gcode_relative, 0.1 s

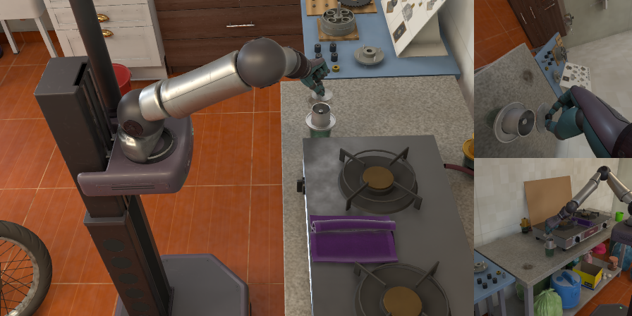R 525 314 198, 53 -6 -85, 11 99 0, 3, tips 15 34 124, 16 59 125, 6 44 64, -9 41 57, -22 41 51. Base. Camera 371 -923 1187, -7 70 -72, 100 2 -8

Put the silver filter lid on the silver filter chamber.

G91 G1 X-0.7 Y-3.0 Z-1.9 A0.0 B0.0 C0.0 S0.0
